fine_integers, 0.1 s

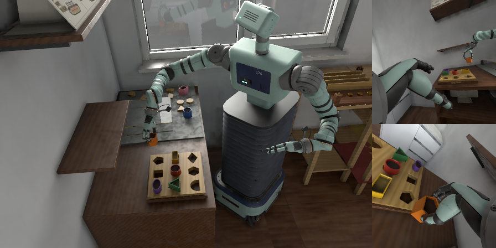R 586 -266 144, 0 -1 -100, 95 30 0, 40, tips 14 10 104, 21 63 105, 5 62 105. L 309 248 163, 27 -74 -62, -84 14 -53, 81, tips 13 10 103, 18 -89 104, 3 -90 105. Base. Camera 1148 553 1005, -55 -55 -63, -67 74 -6
58558,-26609,14408,18511,25350,-77,3979,1417,1037,10445,2099,6329,10501,499,6222,10488,30884,24792,16325,14763,-22008,12518,8060,1277,1032,10332,1777,-8903,10426,344,-8953,10525,0,0,0

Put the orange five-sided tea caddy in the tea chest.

60476,-22242,13434,17003,26378,53,2517,1529,3590,9935,1884,5055,10227,509,4944,10091,30883,24834,16314,14752,-22007,12529,8060,1277,1032,10332,1779,-8900,10427,346,-8949,10526,1,3,0
